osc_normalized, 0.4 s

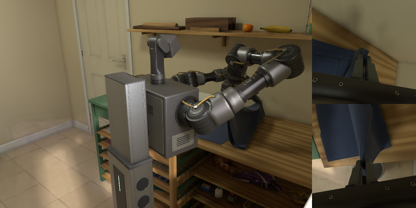R 424 -96 223, 11 21 -97, 27 -95 -18, 10. L 829 19 120, 66 -35 -67, 22 -76 61, 7. Base. Camera -599 -950 704, 52 78 -34, 82 -57 -4

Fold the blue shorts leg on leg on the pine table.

[-0.044, 0.153, 0.013, -0.017, 0.014, 0.001, 0.89, -0.030, 0.098, 0.008, 0.003, 0.029, -0.013, 0.87, 0.000, 0.000, 0.000]
